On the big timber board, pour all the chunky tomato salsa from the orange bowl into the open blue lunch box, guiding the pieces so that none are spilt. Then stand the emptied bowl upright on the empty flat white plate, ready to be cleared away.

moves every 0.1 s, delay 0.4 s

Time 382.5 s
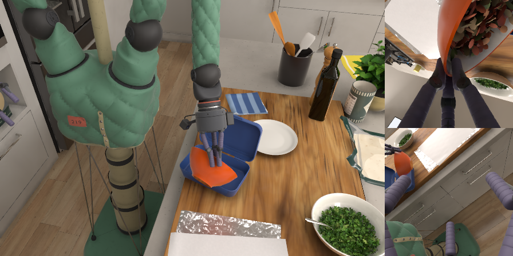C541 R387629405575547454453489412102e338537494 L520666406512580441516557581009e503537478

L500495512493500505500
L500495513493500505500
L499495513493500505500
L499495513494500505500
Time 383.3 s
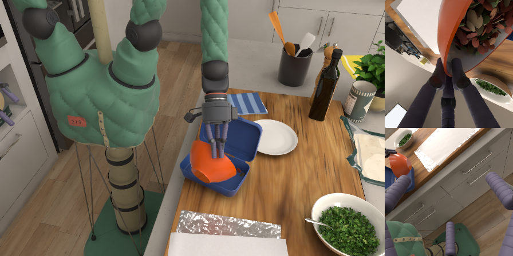C541 R387629405575547454453489412102e338537494 L521664412503571430509570571009e507537480

L500495514493500506500
L500495514493500506500
L501495514493500506500
L501495514493500505500
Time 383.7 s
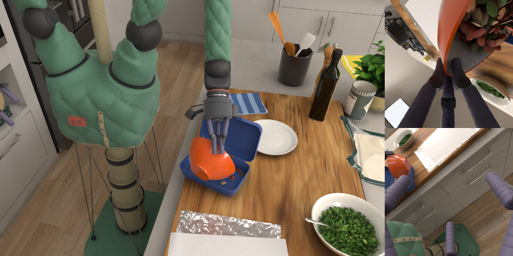C541 R387629405575547454453489412102e338537494 L521663416500566425505575566009e509539481

L501496514493500505500
L501496514493500505500
L500496514493500505500
L500495514493500505500
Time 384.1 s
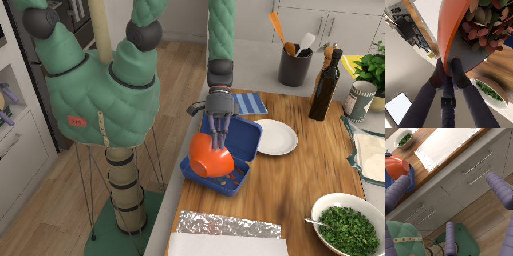C541 R387629405575547454453489412102e338537494 L522662420496560420501580560009e513540482

L501495515493500506500
L501495515493500506500
L501496517492500507500
L502495519490500507500
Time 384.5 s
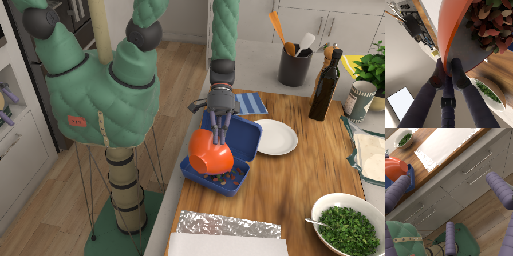C541 R387629405575547454453489412102e338537494 L522662424493553415496585553009e517543483

L503494522488500509500
L508492524487500510500
L512490525485500511500
L516488525484500512500
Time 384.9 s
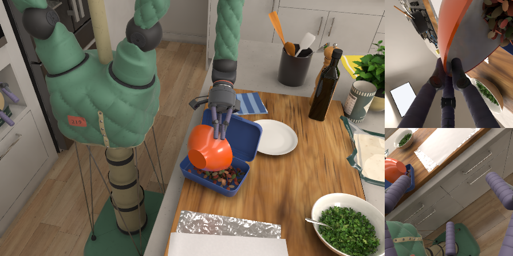C541 R387629405575547454453489412102e338537494 L523661429490545411490588546009e521546485

L518486524483500512500
L518485523483500512500
L517484522484500512500
L513487518487500510500
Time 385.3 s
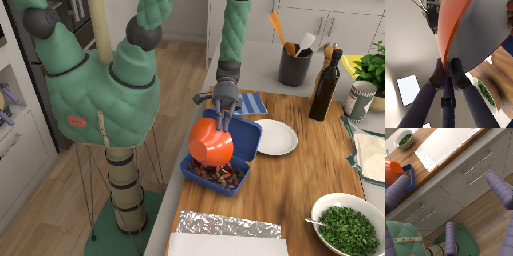C541 R387629405575547454453489412102e338537494 L526659436485530406480593532009e530553490

L509489514490500507500
L505493509
L502495505496499502500
hold
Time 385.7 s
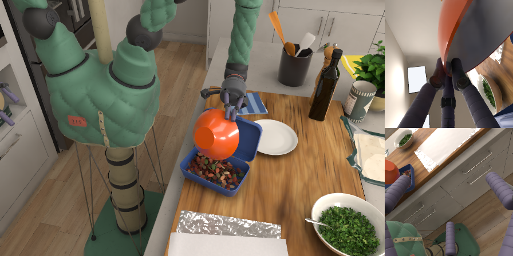C541 R387629405575547454453489412102e338537494 L531655442483513402470594518009e535559494

hold
L499498501499500501500
hold
L499497501
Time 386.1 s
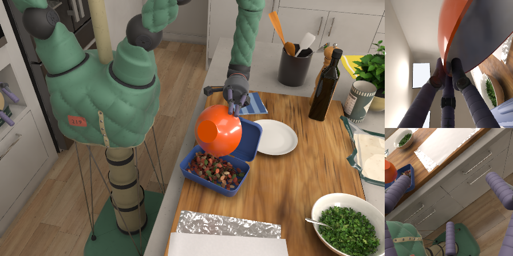C541 R387629405575547454453489412102e338537494 L533653444483505402466593511009e538563497

L497492498502501499500
L496485495505502496500
L495474491510505492500
L496465489514507489500
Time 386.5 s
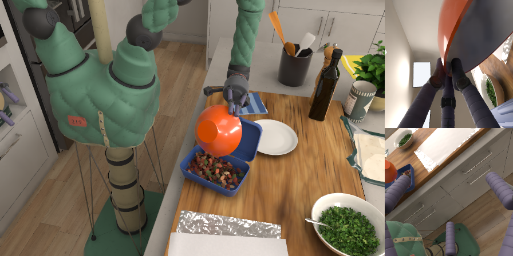C541 R387629405575547454453489412102e338537494 L533653444483505402465593511009e538563497

L498459489516509487500
L500457491516510486500
L503458493515510486500
L505459496515511485500
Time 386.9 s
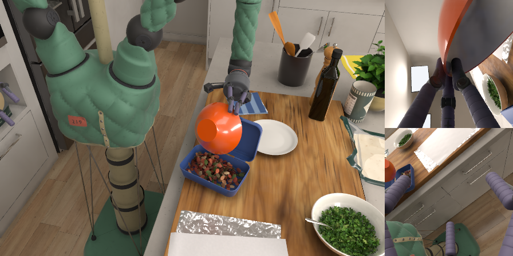C541 R387629405575547454453489412102e338537494 L533647442480516403473594521009e530552494

L506461498514511485500
L507464501514511484500
L507468503513511484500
L506473504513512483500
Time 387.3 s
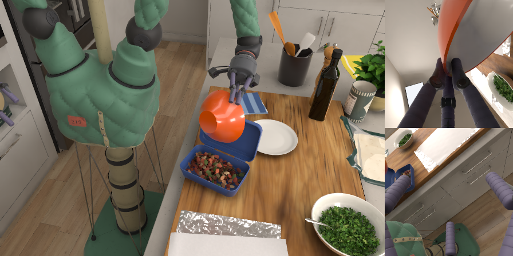C541 R387629405575547454453489412102e338537494 L533635439473537411491591540009e510534491

L507478507512512483500
L507483509511512483500
L508488512511512482500
L509493515510512482500
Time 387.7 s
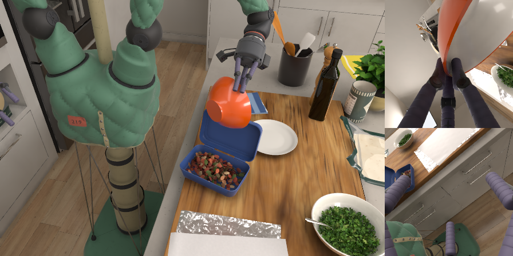C541 R387629405575547454453489412102e338537494 L535625439471555422513583554009e495526491

L510498518510512481500
L510504520509512481500
L511509523509513481500
L512514525508513481500
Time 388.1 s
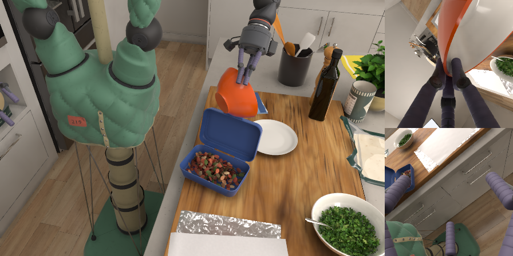C541 R387629405575547454453489412102e338537494 L538621441473570434536571560009e487523492

L514518527507513481500
L515522529507513481500
L515526530506513480500
L515529531506513480500
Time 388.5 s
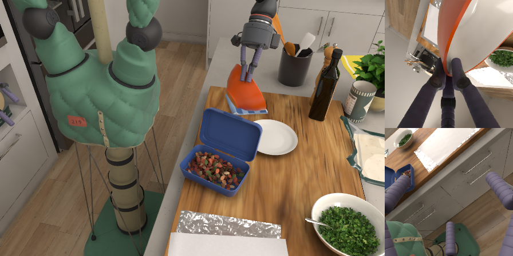C541 R387629405575547454453489412102e338537494 L542624448481581444558555560009e484522493

L516532531505513479500
L517535532504513479500
L517537531503513479500
L516540530503513479500
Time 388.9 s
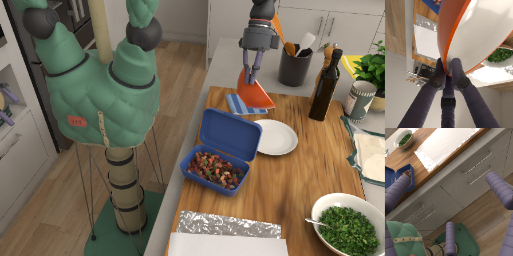C541 R387629405575547454453489412102e338537494 L547632457492587452576537553009e485523492

L515542528502513479500
L513544526501513480500
L511545523501513480500
L509546520500513479500
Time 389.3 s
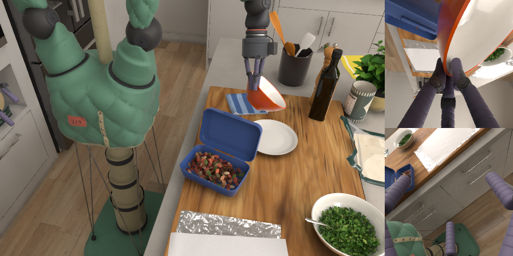C541 R387629405575547454453489412102e338537494 L552645466505589455590516541009e491525491

L506548516499513479500
L504549513498513479500
L502548510497513479500
L501547508496513479500e525548512
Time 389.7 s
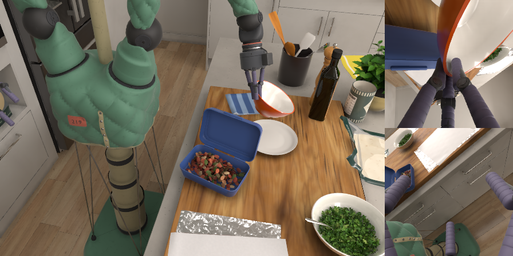C541 R387629405575547454453489412102e338537494 L556659473517587453596495527009e501532492

L500545506496513480500e524550513
L499542506496513482500
L499532505497511487500
L499523506498509493500
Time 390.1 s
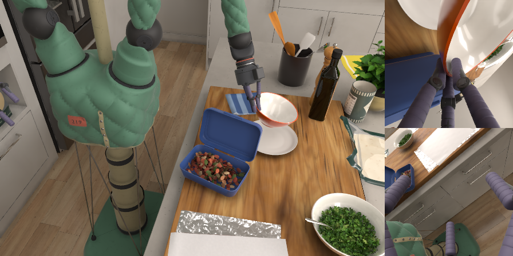C541 R387629405575547454453489412102e338537494 L558676476528580447596475513009e512546495

L499512504499506497500
hold
hold
hold
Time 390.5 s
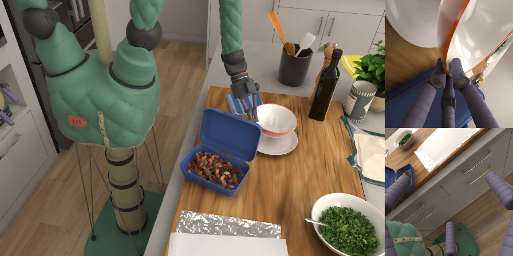C541 R387629405575547454453489412102e338537494 L558688477532573440592461501009e519559500

L499498501499500498500
hold
hold
L500497502500500498500
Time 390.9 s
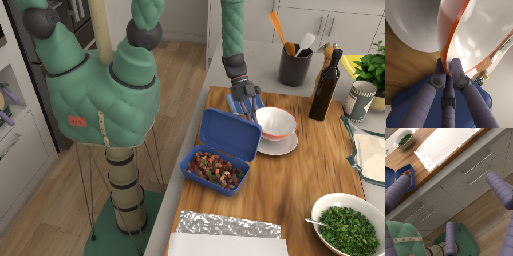C541 R387629405575547454453489412102e338537494 L557689477531573439592461499009e520561500

hold
hold
hold
L499503501
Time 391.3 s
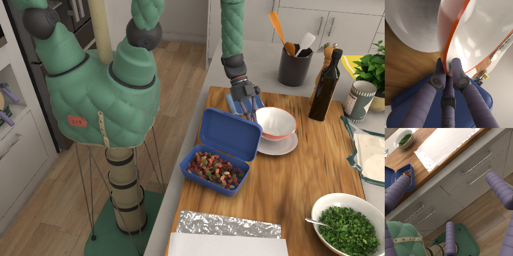C541 R387629405575547454453489412102e338537494 L557690477531572438591460499009e520561500

L499508501499499499500
L499514501498499499500
L500516502
L499514502499499499500
L500509502
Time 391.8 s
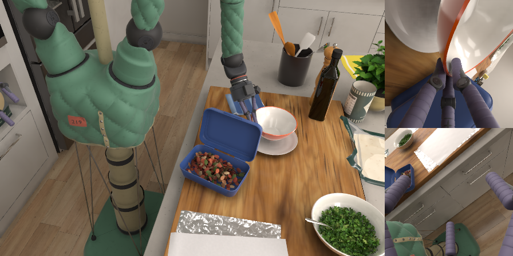C541 R387629405575547454453489412102e338537494 L557690477532572439591459499009e521562501

hold
hold
hold
hold
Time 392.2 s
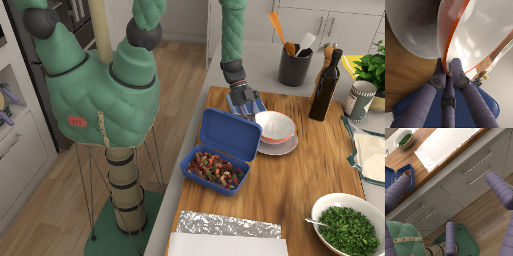C541 R387629405575547454453489412102e338537494 L558695477532571438591459500009e524567502

L499500501500500501534
hold
hold
hold
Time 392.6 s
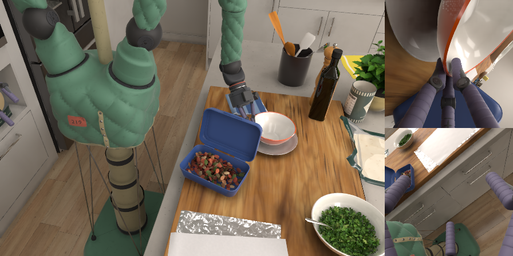C541 R387629405575547454453489412102e338537494 L558696477533571438591458501009e524568502

hold
hold
L499498502
L498494504
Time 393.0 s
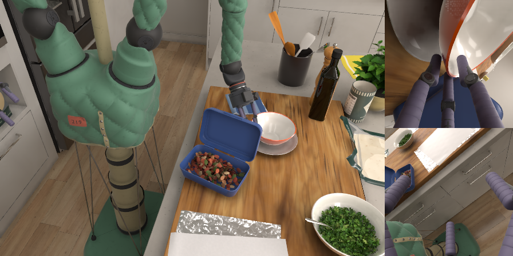C541 R387629405575547454453489412102e338537494 L557696477533571438591459501042e524568502

L497489507
L494479512
L491468518
L488458523
L486450526
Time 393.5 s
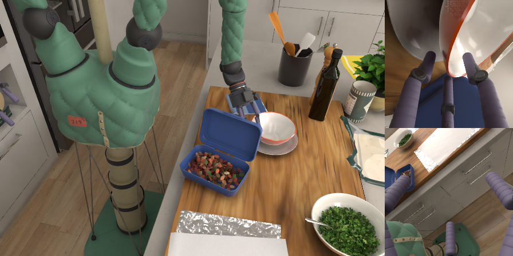C541 R387629405575547454453489412102e338537494 L557696478533571438591459501043e523567502

L485447526
L486448525
L489457520
L492468515
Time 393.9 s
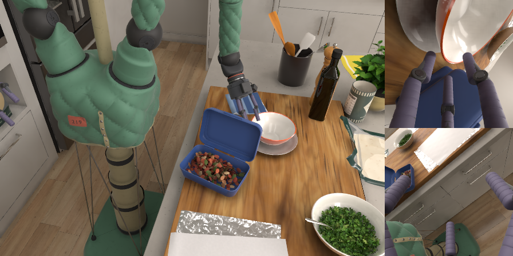C541 R387629405575547454453489412102e338537494 L555686483533571438591459501043e517557503

L495481509
hold
L499496502499500500500
hold
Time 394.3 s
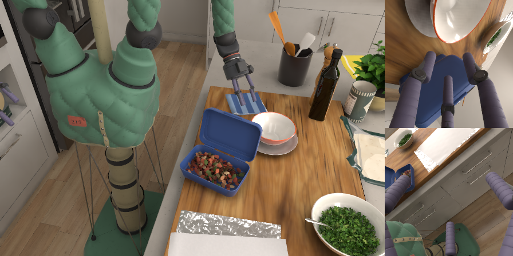C541 R387629405575547454453489412102e338537494 L551671490533571438591458501043e508547501

hold
hold
hold
hold
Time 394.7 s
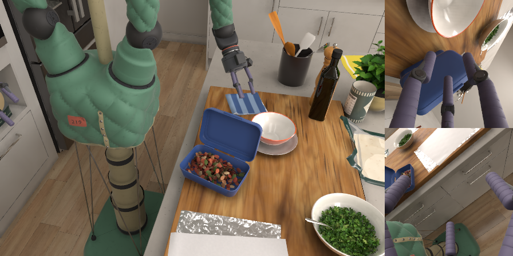C541 R387629405575547454453489412102e338537494 L550668492533571438591459501043e507545501

hold
hold
hold
hold
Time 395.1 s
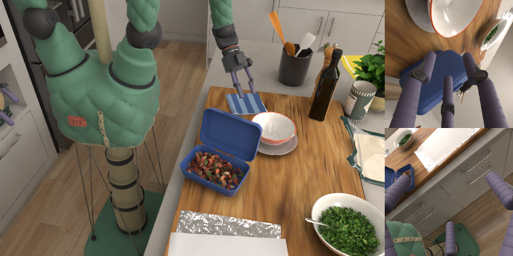C541 R387629405575547454453489412102e338537494 L550668492533571438591459501043e507545501

hold
hold
hold
hold
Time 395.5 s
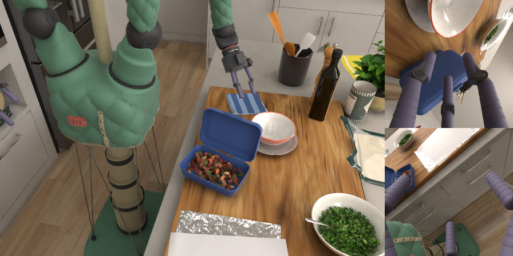C541 R387629405575547454453489412102e338537494 L550668492533571438591459501043e507545501

done
